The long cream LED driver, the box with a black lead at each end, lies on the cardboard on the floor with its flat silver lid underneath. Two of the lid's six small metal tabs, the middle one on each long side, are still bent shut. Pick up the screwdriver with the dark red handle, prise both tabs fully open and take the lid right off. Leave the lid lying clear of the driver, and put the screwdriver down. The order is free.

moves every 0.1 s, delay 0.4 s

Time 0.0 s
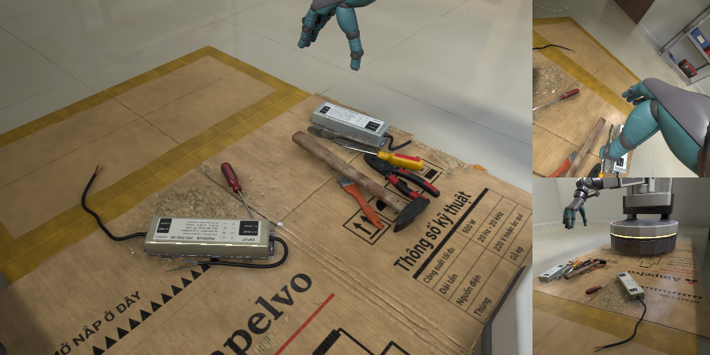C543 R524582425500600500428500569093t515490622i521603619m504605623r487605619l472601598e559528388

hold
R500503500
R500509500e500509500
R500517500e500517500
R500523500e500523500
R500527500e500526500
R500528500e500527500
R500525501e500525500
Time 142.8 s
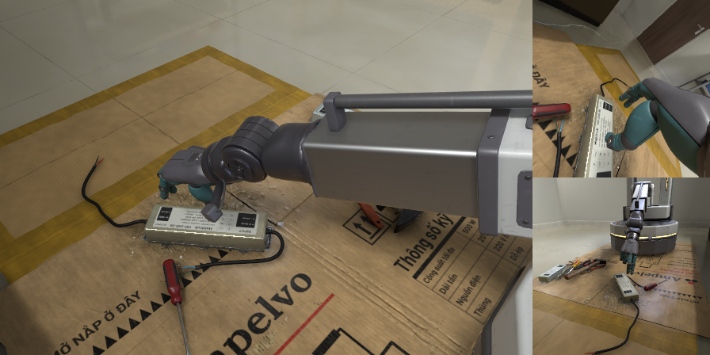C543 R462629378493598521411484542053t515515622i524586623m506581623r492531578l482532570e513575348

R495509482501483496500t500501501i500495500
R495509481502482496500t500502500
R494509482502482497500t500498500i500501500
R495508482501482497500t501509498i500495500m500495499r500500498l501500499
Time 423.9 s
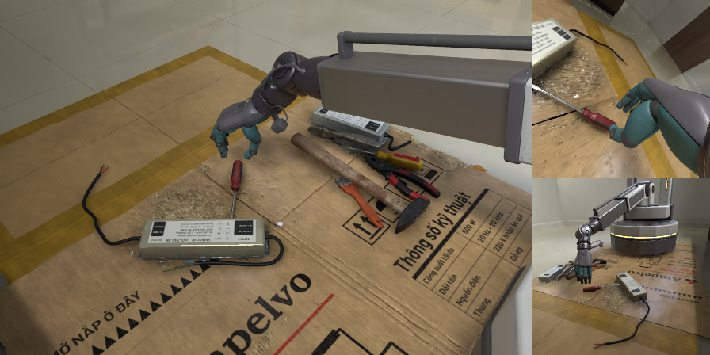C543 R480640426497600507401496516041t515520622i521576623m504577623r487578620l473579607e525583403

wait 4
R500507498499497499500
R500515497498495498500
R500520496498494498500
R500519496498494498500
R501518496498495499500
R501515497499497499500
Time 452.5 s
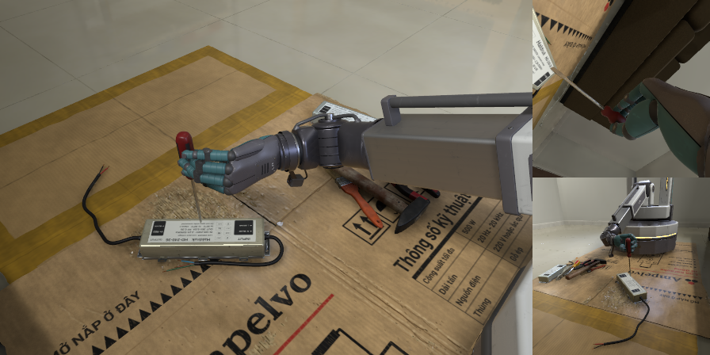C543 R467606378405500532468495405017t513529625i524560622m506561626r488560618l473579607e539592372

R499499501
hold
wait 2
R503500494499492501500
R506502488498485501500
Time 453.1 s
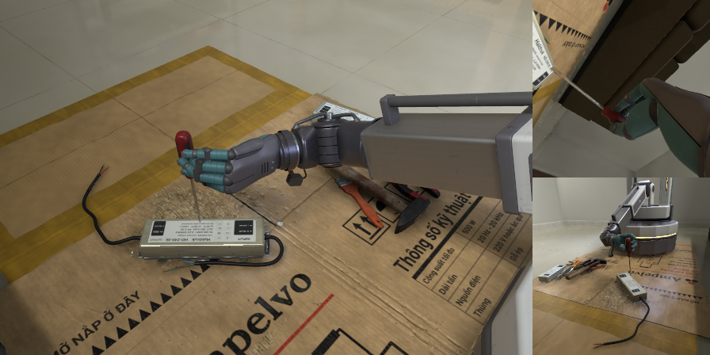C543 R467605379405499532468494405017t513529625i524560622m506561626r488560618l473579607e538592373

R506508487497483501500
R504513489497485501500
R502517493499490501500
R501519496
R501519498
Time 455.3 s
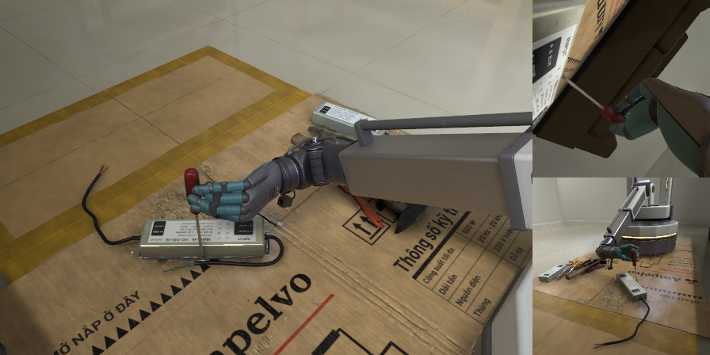C543 R469619372400493505496487401017t513529625i524560622m506561626r488560618l473579607e535610381

R500504499
R500505499
R500505499
hold
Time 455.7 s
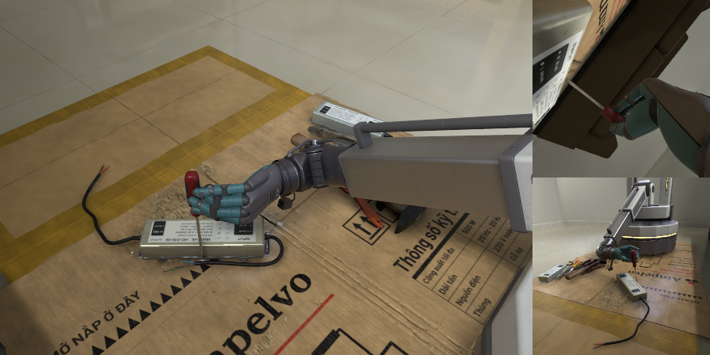C543 R469620372400493505496487401017t513529625i524560622m506561626r488560618l473579607e535611381

hold
hold
R500500500
R500498501
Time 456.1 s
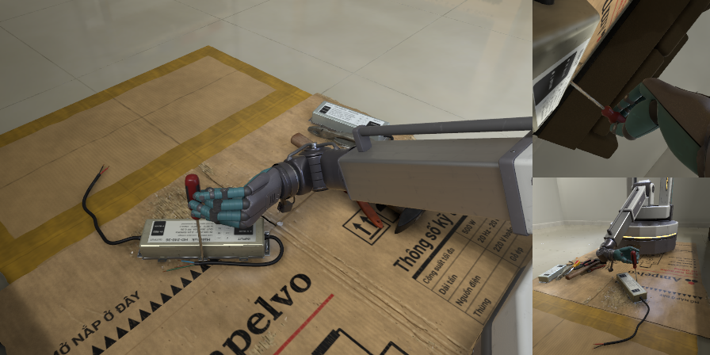C543 R469622371400493505496487401017t512529625i524560622m506561626r488560618l473579607e534612381

hold
R500499502
R500500501
R500502500
R500503500
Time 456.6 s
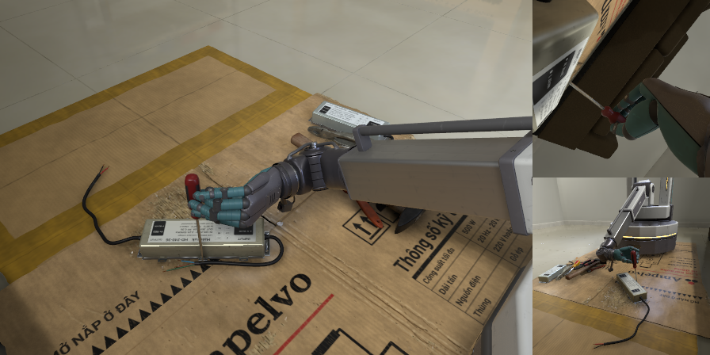C543 R469622371400493505496487401017t512529625i524560622m506561626r488560618l473579607e534612381

R500502500
R500502500
hold
hold
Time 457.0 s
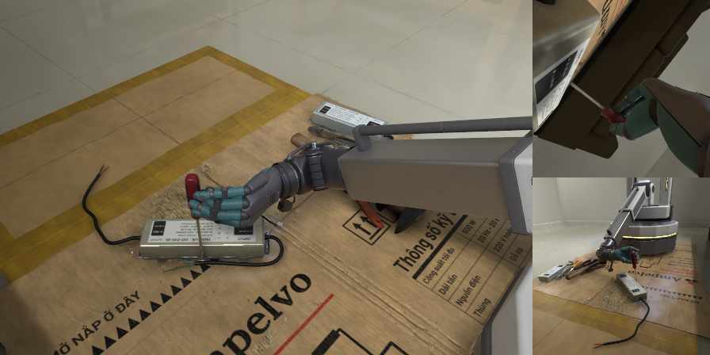C543 R469622372400493505496487401017t512529625i524560622m506561626r488560618l473579607e534612381

Rt505528490i497489497m499488495r500503501l500497501
Rt508544478i496480493m499483492r500501501l500493501
Rt511555464i496472488m500479489r500498500l500490501
Rl500489500
R500501500t512553465m503478489l500489500
R500502500i498471487r500497499l500489500
Rl500489499
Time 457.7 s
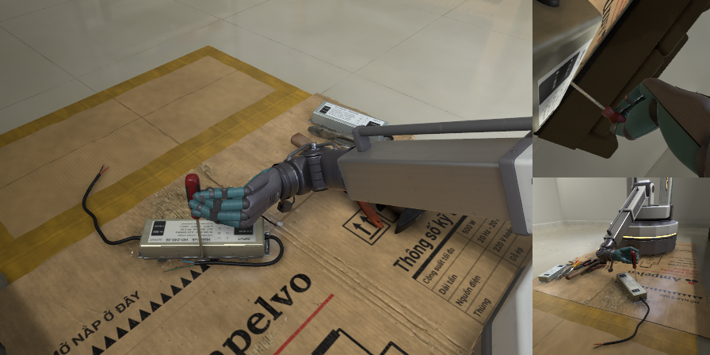C543 R469622372400493505496487401016t511530625i521560622m503561626r488562618l472575608e534613381

R500503499l500489499
hold
Rt510552466
hold
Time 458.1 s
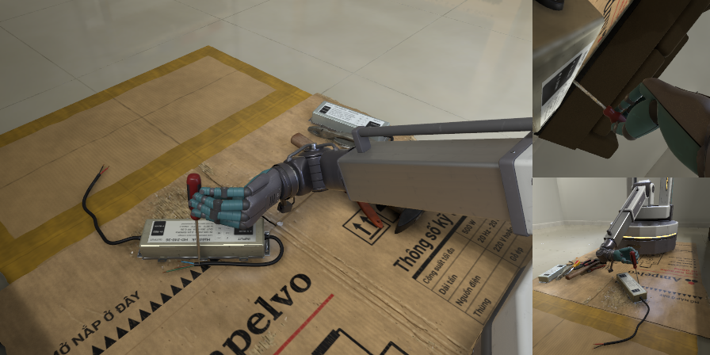C543 R469623372400493505496487401015t512531625i521560622m501561625r488560618l472561608e534613382

hold
R501500500
R501498501
R500495501
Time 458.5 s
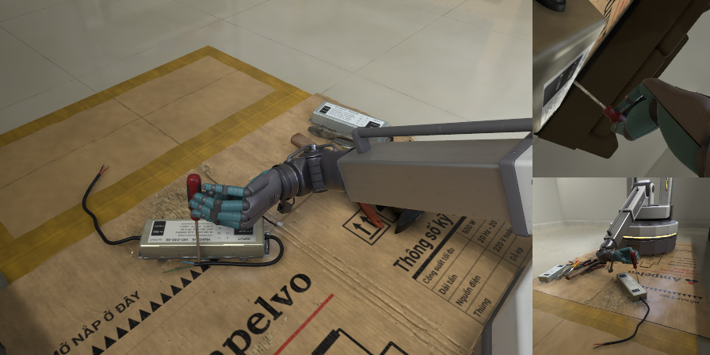C543 R469623372400493505496487401015t511531624i521560622m501561625r488560618l472552607e534613381

R500493501
R500493501
R500495501t509552467m504477489
hold
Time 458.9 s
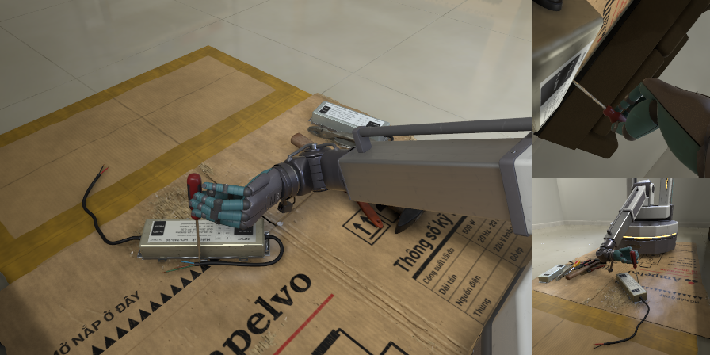C543 R469622372400493505496487401015t512531624i522561622m501561625r488560618l472552607e535612382

hold
hold
hold
hold
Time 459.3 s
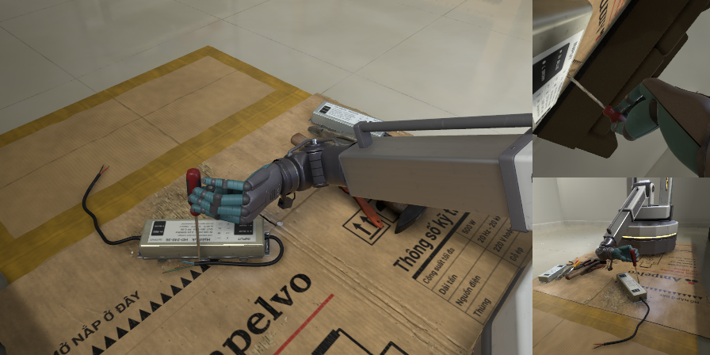C543 R469620372400493505496487401015t512531624i522561622m502561626r488560618l472552607e535610382

R501501500
hold
hold
Rt508552467
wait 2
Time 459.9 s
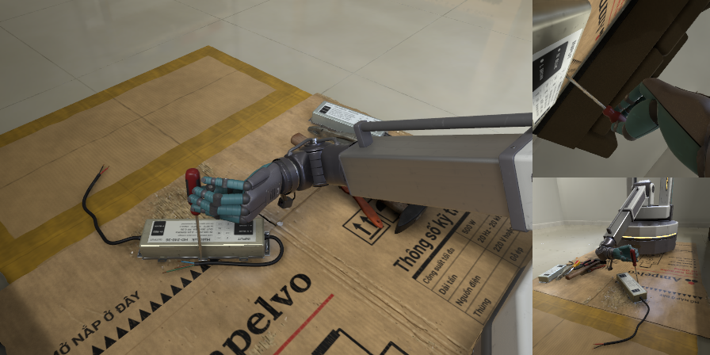C543 R469620372400493505496487401015t512531624i522561622m503561626r488561618l472552607e535610382

R500500501
R501501502
R501502501
R500503500
R499504500
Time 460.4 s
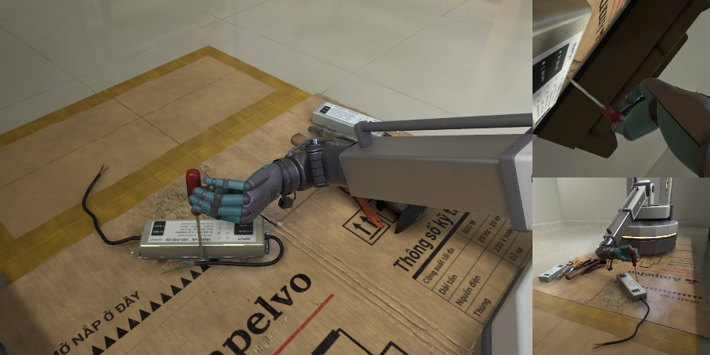C543 R469620372400493505496487401015t511531624i522560622m503562626r488561618l472552607e535610382

R500504500
R500503499t508551468m502476488r500497499
R500503499
R500503500
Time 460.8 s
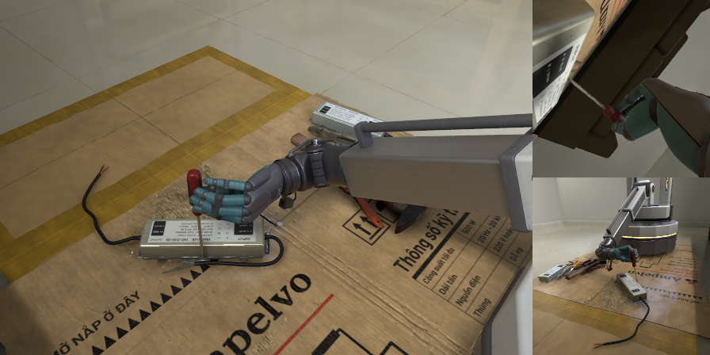C543 R469621372400493505496487401015t511531624i522560622m503562626r488561618l472552607e535611382

hold
hold
R500501500
hold
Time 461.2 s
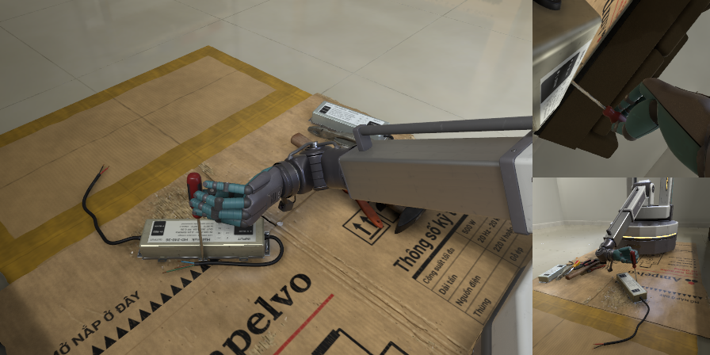C543 R469623372400493505496487401015t511531624i522560622m503562626r487561618l472552607e535613382

hold
R500502500
R500504500
R500505499
R500506499
R500507499
R500508499
hold
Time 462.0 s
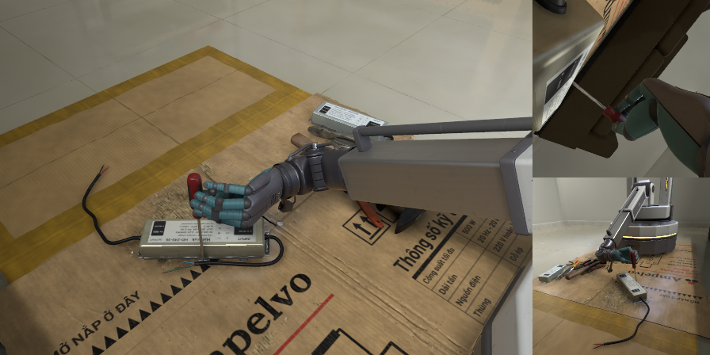C543 R469623372400493505496487401015t510531624i522560622m503562626r487561618l472552607e535613382

hold
hold
hold
Rt515550470m502475487
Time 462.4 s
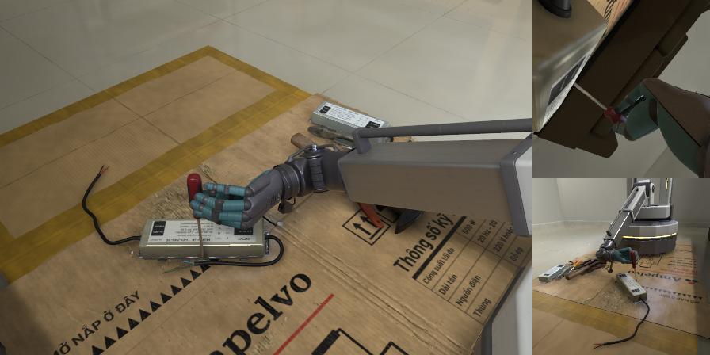C543 R469623372400492505496487401015t508531624i522560622m503562626r487562619l472552607e535614382

hold
hold
R500505500
R500506500t516550469r500496499
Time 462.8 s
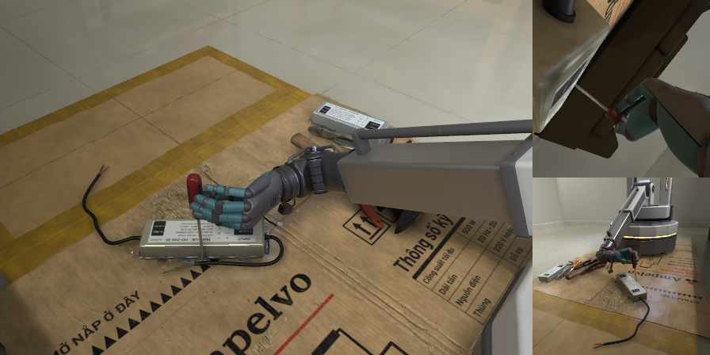C543 R469624372400493505496487401015t506531624i522560622m503562626r487562619l472552607e535614382

R500507499
R501508499
R501509499
R500510499t516552466i498472488m502478489r501496499
R500510499
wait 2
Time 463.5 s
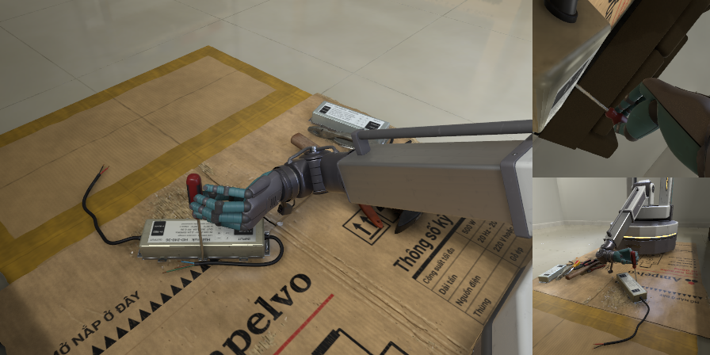C543 R469624372400492505496487401015t506532623i522559622m503562626r487562619l472552607e535615382

hold
R500508499
R500510499
R500511498
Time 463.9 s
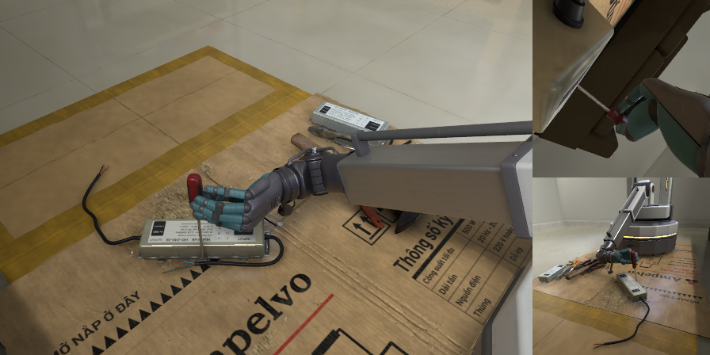C543 R469625372400492505496487401014t503532623i520560622m499563626r487563619l472552607e535615382

R501511498
R501511498
hold
R500511499
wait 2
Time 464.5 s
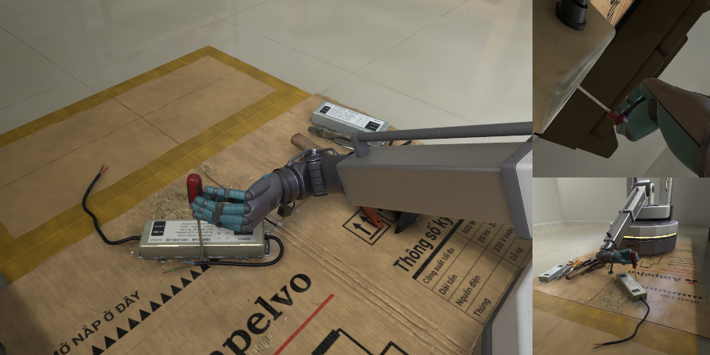C543 R469625372400492505496487401014t502532623i520560622m499563626r486563619l472552607e535616382

hold
R500508499
R500506499
R500503500
R500501500
R501499500
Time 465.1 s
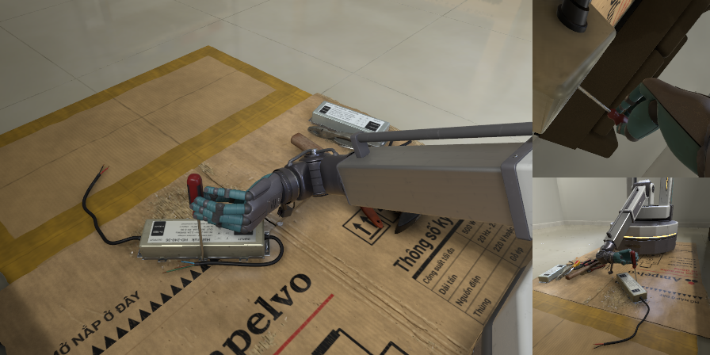C543 R469625372400492505496486401014t502532623i520560622m499563626r486563619l472552607e535616382

R501497501
R500495501
R500495501
R500497500
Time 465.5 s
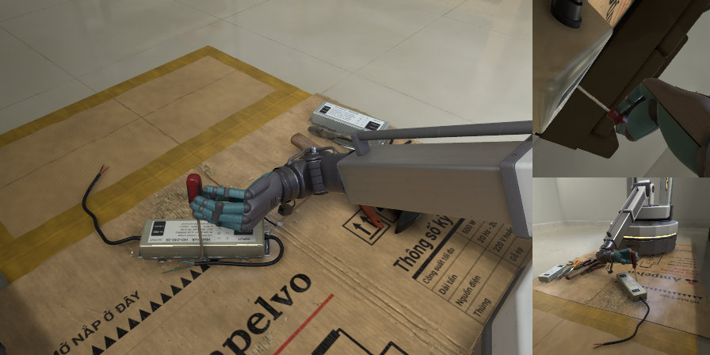C543 R469625372400493505496487401014t504532623i521560622m499563626r487563619l472552607e535615382

hold
hold
hold
hold
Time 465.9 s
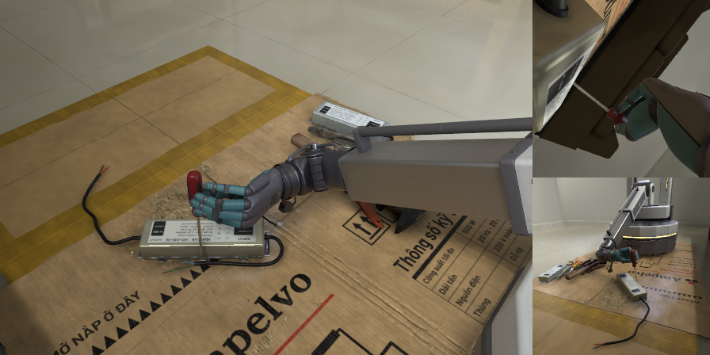C543 R470623372400493505496487401014t505532623i521560622m499563626r487563619l472552607e535613382

R505500498503500500500
R510499496505500499500
R512498494506499498500t516551467
R511499494506499497500
R507502496
R504505498502500499500
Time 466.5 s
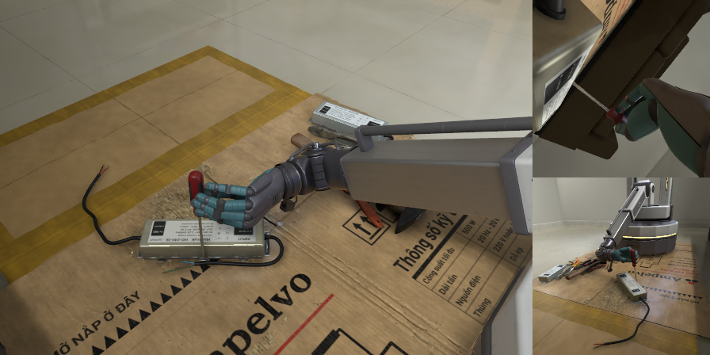C543 R472623371400494505496491401014t505532623i521560622m499563626r487563619l472552607e537611381

R502506499
R501505498
R500504495
R500501493
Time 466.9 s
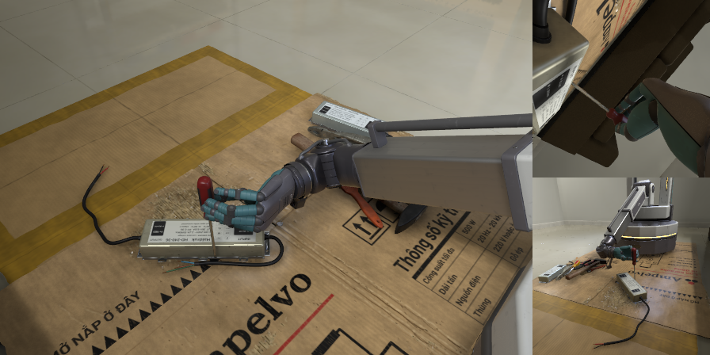C543 R475623369400496504496497400014t504532623i521560622m499563626r487563619l472552607e540609379

R499497494
R497494498
R495494502499500500500
R493495506497500500500
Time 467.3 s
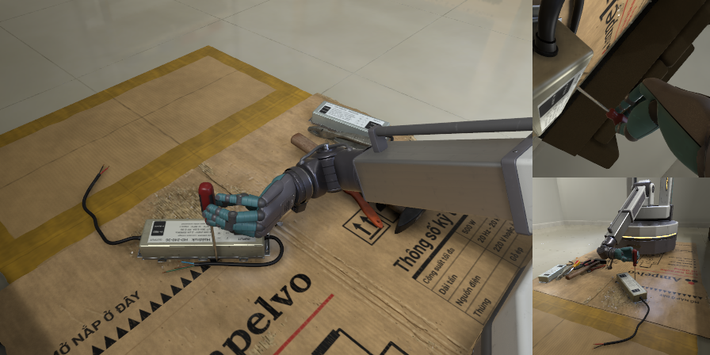C543 R475625368400496504496497400014t504532623i521559622m499563626r487563619l472552607e540610378

R491498508496500500500
R490501509495500500500
R490502509495500500500
R491502508496500500500
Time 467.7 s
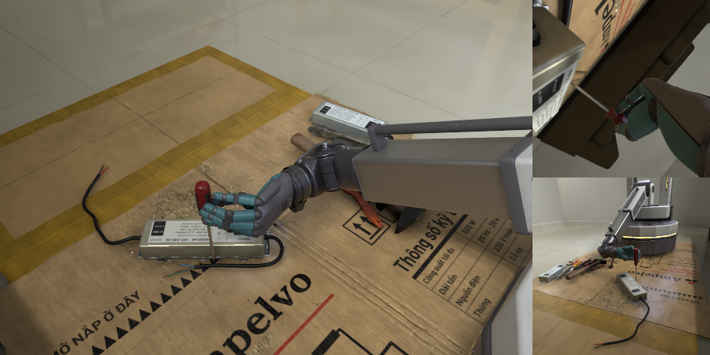C543 R473623368400497504496496400014t504532623i521559622m499563626r487563619l472552607e538609378

R495501505497500500500
hold
hold
R500500500
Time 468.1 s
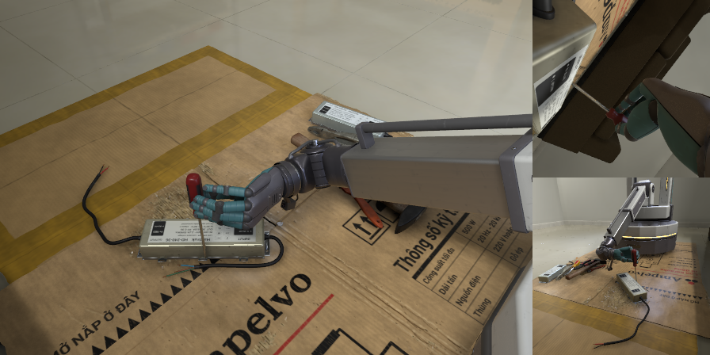C543 R469623372400497504497489401014t504532623i521559622m499563626r487563619l472552607e534611382

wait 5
R500501499
R500502499t515551467r501495499
R500503499
R500504500
R500504500
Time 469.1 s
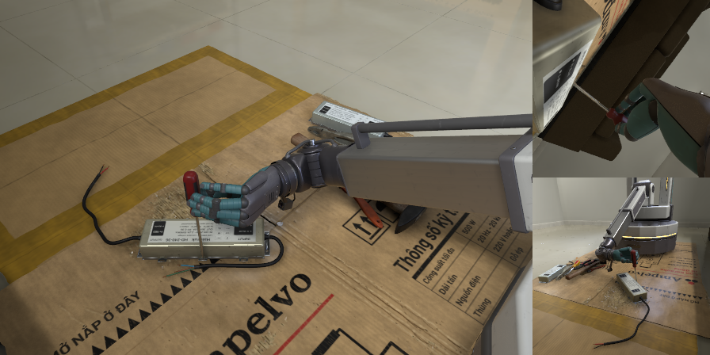C543 R469623372400497504496488401014t504532623i521559622m499563626r487563619l472552607e534611382

R500503500r501494498
R500504499
R500505499
R500506499
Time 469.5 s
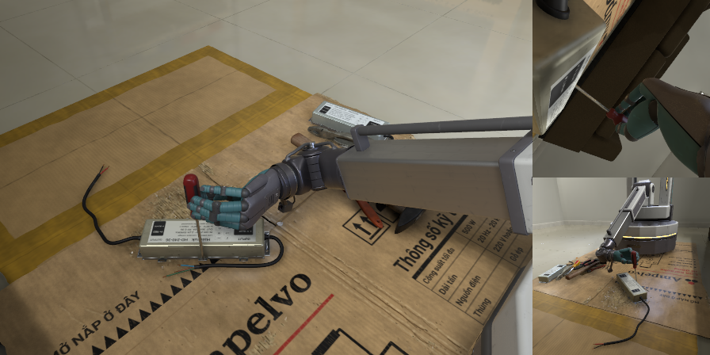C543 R469625372400497504497488401014t504532623i521559622m499563626r487563619l472552607e534613382

R500507499
hold
Rt520551467
R501507500
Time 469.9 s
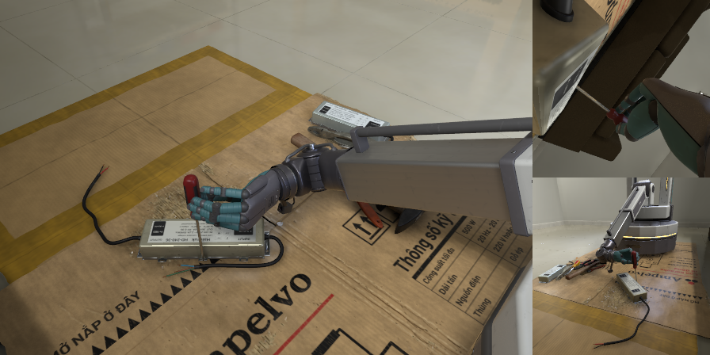C543 R468625372400496504497487401014t503532623i520559622m499563626r487563619l472552607e534613382

hold
R500507499501500499500
R500507499
hold
R501508499
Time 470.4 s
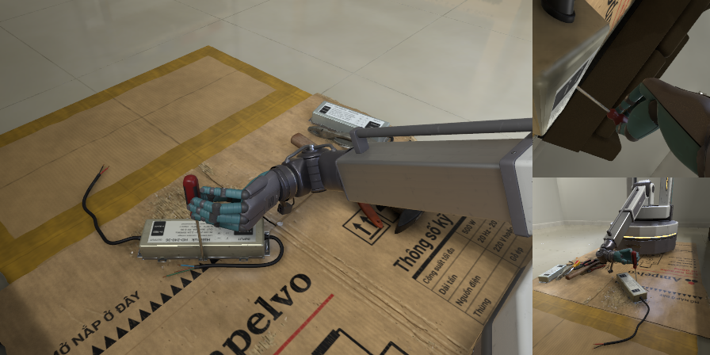C543 R469625372400496504497487401014t503532623i520559622m499563626r487563619l472552607e534614382

R500509499
R500511499
hold
R501511498
R500501500500500500500
hold
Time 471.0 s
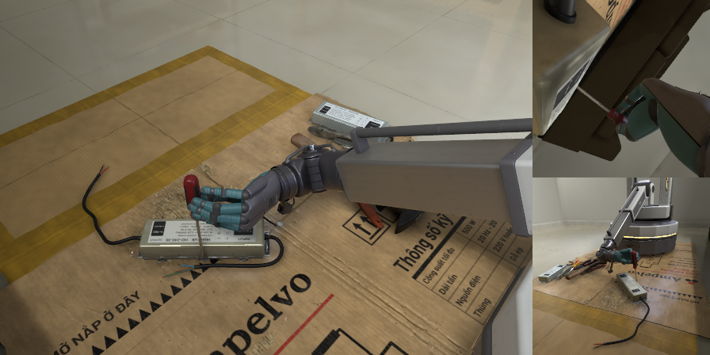C543 R468625372400496504496488401014t503532623i520560622m499563626r487563619l472552607e534614382

hold
hold
hold
R500496498502500499500
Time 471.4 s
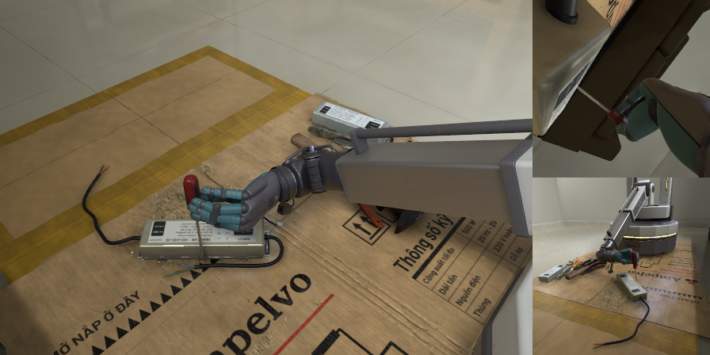C543 R468625372400495504497487401014t504532623i520559622m499563626r487563619l472552607e534614382

R500489497504500499500
R501480496505500500500
R501475497506500500500
R500474501506500500500
R500476509506500501500t516551467r501495499
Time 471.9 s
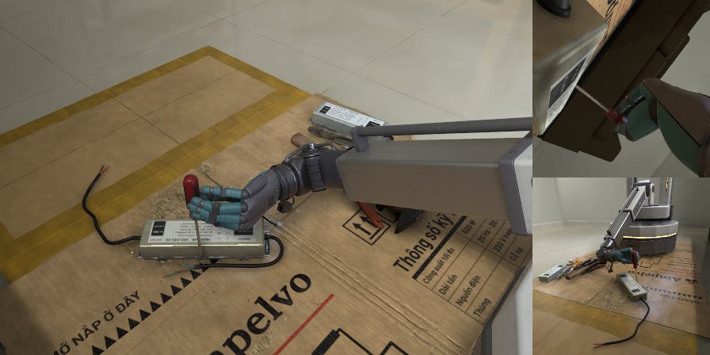C543 R468623371400496504497490401014t505532623i521559622m499563626r487562619l472552607e534611381

R500485521506500501500
R500494530506500500500
R499503532506500500500
R499507529505500500500
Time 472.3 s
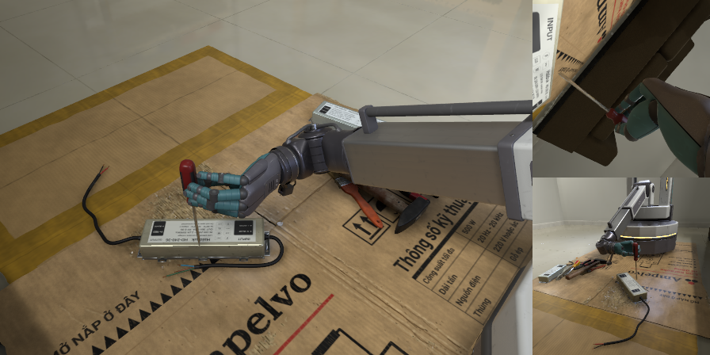C543 R469613372400496504496499400014t505532623i521559622m499563626r487563619l472552607e535600381

R500512519504501500500
R500515507503501500500
R500516500502500500500
R500516499
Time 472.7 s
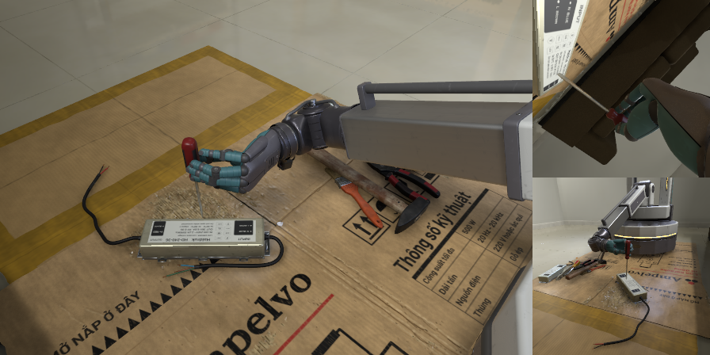C543 R468612384400495503497507400014t504532623i521559622m499563626r487563619l472552607e534598392

R500515499501500500500
R500514499
R500508499501500500500
hold
